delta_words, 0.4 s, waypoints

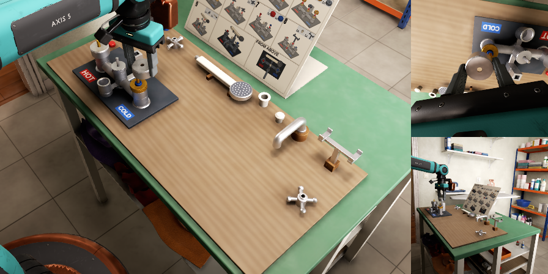R -143 633 725, 1 100 0, -88 1 48, 49. Camera 790, 1 78 63, 100 -1 0

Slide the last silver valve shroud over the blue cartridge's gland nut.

R left 20 down 32 away 16 tipleft 1 close 10
